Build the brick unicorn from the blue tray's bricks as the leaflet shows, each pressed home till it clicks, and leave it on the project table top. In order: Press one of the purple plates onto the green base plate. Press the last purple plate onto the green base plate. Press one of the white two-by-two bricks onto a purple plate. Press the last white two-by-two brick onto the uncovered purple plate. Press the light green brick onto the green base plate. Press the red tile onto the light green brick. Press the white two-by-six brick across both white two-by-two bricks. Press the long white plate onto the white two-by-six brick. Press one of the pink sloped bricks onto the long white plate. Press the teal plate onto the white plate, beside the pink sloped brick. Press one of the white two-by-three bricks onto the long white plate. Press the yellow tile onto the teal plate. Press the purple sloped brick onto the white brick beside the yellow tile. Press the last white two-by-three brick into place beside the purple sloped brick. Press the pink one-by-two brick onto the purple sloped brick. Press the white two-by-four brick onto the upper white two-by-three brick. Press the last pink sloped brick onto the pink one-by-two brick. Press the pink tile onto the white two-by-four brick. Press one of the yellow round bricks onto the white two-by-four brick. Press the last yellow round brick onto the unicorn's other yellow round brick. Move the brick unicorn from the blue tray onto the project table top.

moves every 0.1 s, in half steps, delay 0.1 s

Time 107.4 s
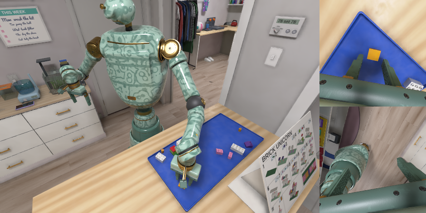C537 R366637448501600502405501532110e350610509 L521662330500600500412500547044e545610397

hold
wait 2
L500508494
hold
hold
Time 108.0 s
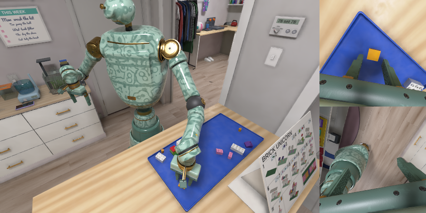C537 R366637448501600502405501532110e350610509 L521662330500600500412500547044e545611397

hold
L501516496
L501526496
L501534496500502500500
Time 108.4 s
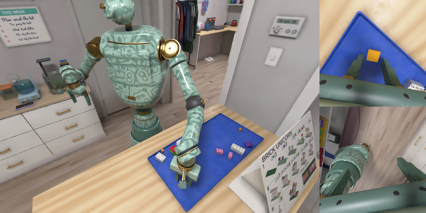C537 R366637448501600502405501532110e350610509 L521663330500600500412500547044e545611397

L501536496
L501530496
L500520494
hold
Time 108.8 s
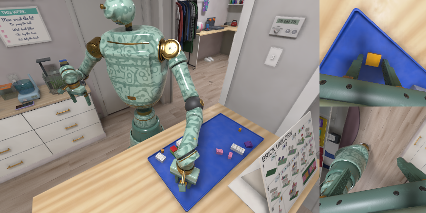C537 R366637448501600502405501532110e350610509 L521669330500600500412500548044e543612397

hold
L501506496
hold
L503506495501500502460
L503506495501500502460
L501506496502500499464
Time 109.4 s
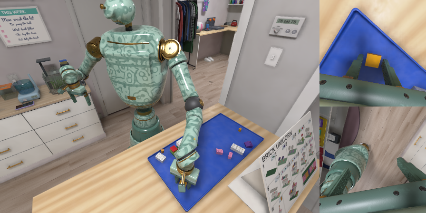C537 R365637448501600502405501532110e350610509 L521670330500600500412500548035e543612397

hold
hold
hold
L504494501
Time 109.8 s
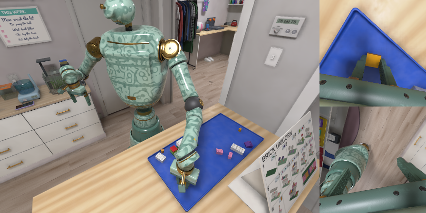C537 R365637448501600502405501532110e350610509 L520670330500600500412500548030e543612397

L506478513500504500500
L513464538500510500500
L520452561500516500500
L522446575502522501500
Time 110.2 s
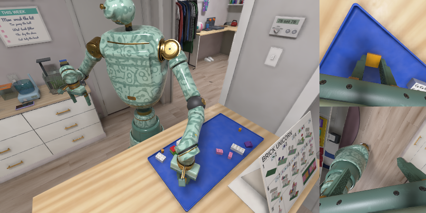C537 R365637448501600502405501532110e350610509 L522664335500600499414500551030e548612401

L522446579502526501500
L522448579502528501500e580470549
L523452583504528501500e577460548
L527468588504528499500e573460555
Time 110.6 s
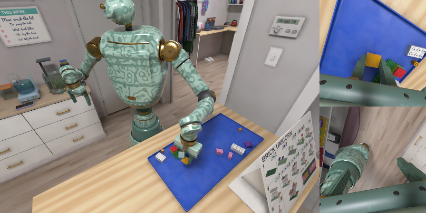C537 R365637448502600502405501532110e350610509 L526651352499600498425501566030e565609412

L528488594502528499500e566466568
L526502594502524501500e557472577
L525510591502520501500e541480580
L521520569502514499500e523494568
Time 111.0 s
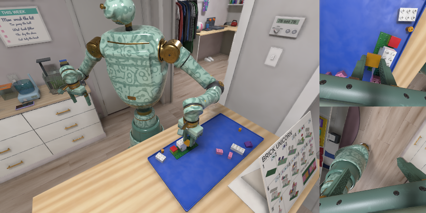C537 R366637448502600502405501532110e350610509 L532647372499600499439500579030e578604427

L515528543e507504552
L510526518e500506529
L505520503
L504514499502500499500
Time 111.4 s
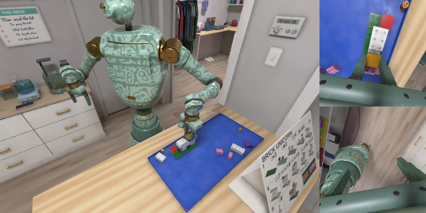C537 R365637448501600502405501532110e350610509 L535650384499600500444500583030e580605439

hold
hold
L501504496
hold
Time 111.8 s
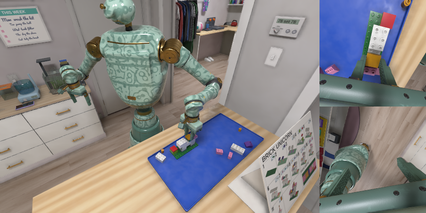C537 R366637448501600502405501532110e350610509 L535651384499600500444499583030e580605440

hold
L506504500
L509506502
L507506502
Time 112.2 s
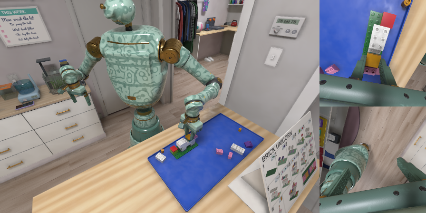C537 R365637448501600502405501532110e350610509 L535651384499600500444499583030e580605440

L506506498
L505510496
L503512497
L501512498
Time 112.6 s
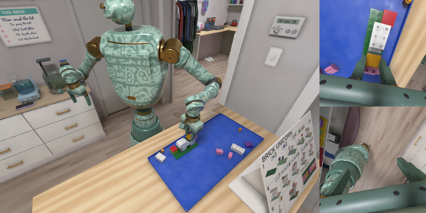C537 R365637448501600502405501532110e350610509 L536652384499600500444499583030e580606441

L501512498
L503512497
hold
hold
L501506498
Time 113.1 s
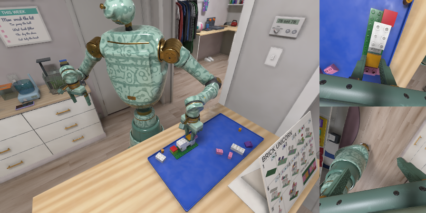C537 R365637448501600502405501532110e350610509 L536653385500600500444499583030e579606441

L501500498
hold
L501500498
hold
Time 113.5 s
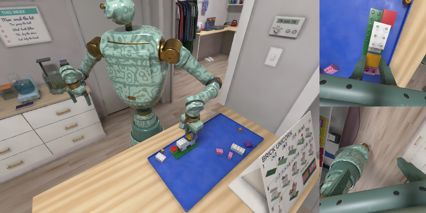C537 R366637448501600502405501532110e350610509 L536652385499600500444499583030e580605441

hold
hold
hold
L503504497
hold
L503504497
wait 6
L503508495
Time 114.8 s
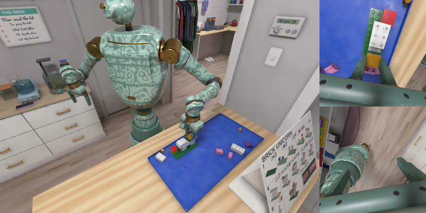C537 R366637448501600502405501532110e350610509 L536652385499600500444499583030e580605441

L503512495
L501514498
hold
L501512498
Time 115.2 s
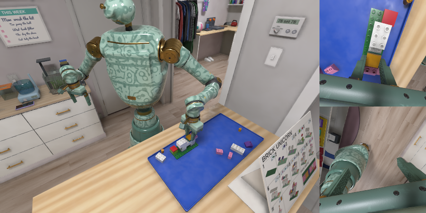C537 R365637448501600502405501532110e350610509 L536653385499600500444500583030e579606441

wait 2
L501504498e500502506
L501498498e503496503
Le506492500
L501500498500502500500
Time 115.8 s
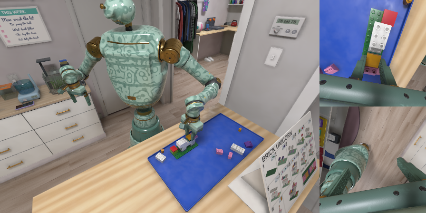C537 R366637448501600502405501532110e350610509 L536652385499600500444499583030e579606441

hold
L503504497
hold
hold
hold
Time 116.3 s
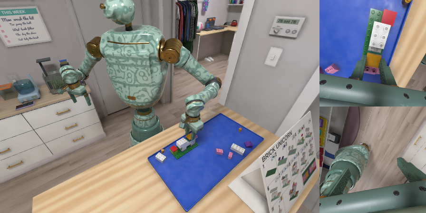C537 R365637448501600502405501532110e350610509 L536652385499600500444500583030e579606441

hold
L501506498
L501510498
L501512498
L503514497
hold
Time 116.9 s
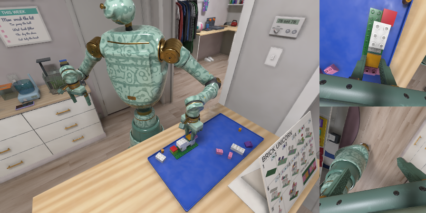C537 R366637448501600502405501532110e350610509 L536653385499600500444500583030e579606442

hold
hold
L503514497
L503518497
L504520499
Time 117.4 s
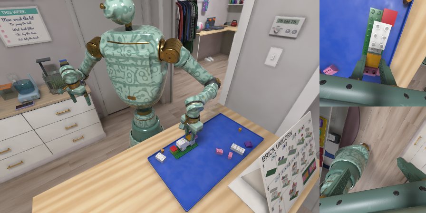C537 R365637448501600502405501532110e350610509 L536654385499600500444500583030e578607442

L504522499
L504524499
hold
hold
L503514497
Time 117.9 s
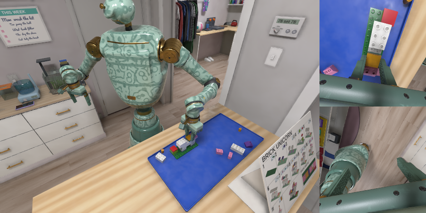C537 R365637448502600502405501532110e350610509 L536654385499600500444500583030e578607442

L503508497502498499511
L503506497
hold
hold
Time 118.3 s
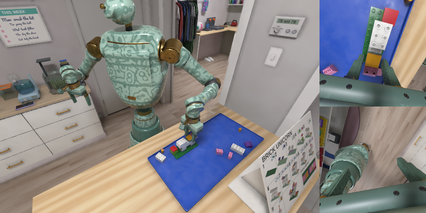C537 R366637448501600502405501532110e350610509 L536654385499600500444499583041e579607442

L501500496
L503488495
L510474497500498500500e518476497
L537460497500484500500e528464508
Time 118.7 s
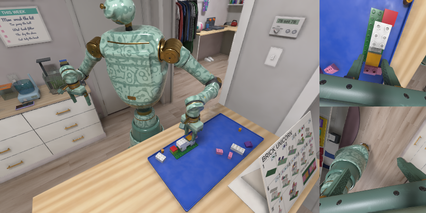C537 R365637448501600502405501532110e350610509 L536652385499600500443500582041e580606441

L567454494500466500503e534454523
L588460494501448502500e531454534
L598468493501436502500e523464541
L598474493502428499500e517470537
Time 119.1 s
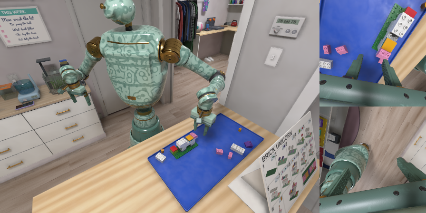C537 R366637448502600502405501532110e350610509 L551642385499600500422499562044e585598446

L594476493502426499500e516470531
L589478492502424499500e514472527
L588478492500424500500
L584480494499426498500
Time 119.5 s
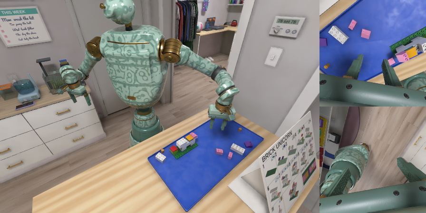C537 R365637448501600502405501532110e350610509 L571636384498600500401498510044e588593451

L584480494501426498500
L581480492502424499500
L581480492500424500500e510474514
L584480494500426500500e507480510
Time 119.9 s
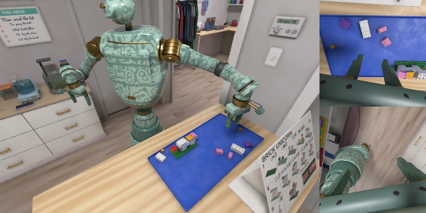C537 R366637448502600502405501532110e350610509 L589630383499600500411499454044e591586452

L586480493500426500500
L592478493500426500500
L596484492500426500500
L588510492500432500500
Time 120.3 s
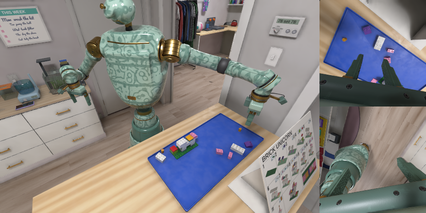C537 R365637448501600502405501532110e350610509 L608624383499600499449499414044e593581450

L570542491499440498500
L546576492501456498500
L523602493502474499500e488538508
L508614493500488500500
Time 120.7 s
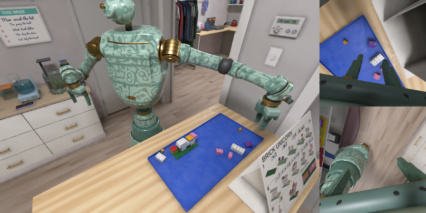C537 R366637448502600502405501532110e350610509 L621634383500600500487500401044e593580446

L505614494
L503604495
L502588493
L500564494
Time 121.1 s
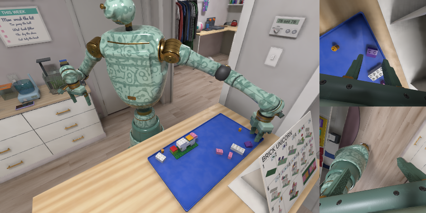C537 R366637448501600502405501532110e350610509 L622655383500600500491500400044e590588443

L500542494
L502524493
hold
hold
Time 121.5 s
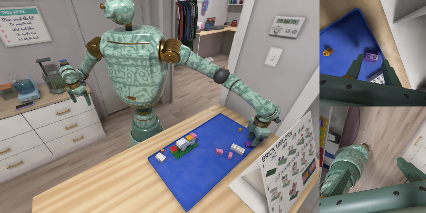C537 R366637448501600502405501532110e350610509 L621662382500600500490500400044e588592441

hold
L503522497
L504534499
L503534497
L503528495
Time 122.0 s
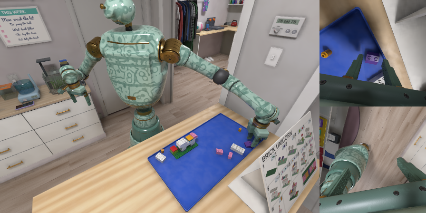C537 R365637448501600502405501532110e350610509 L621665383500600500490500401044e587593440

L503520495
hold
hold
hold
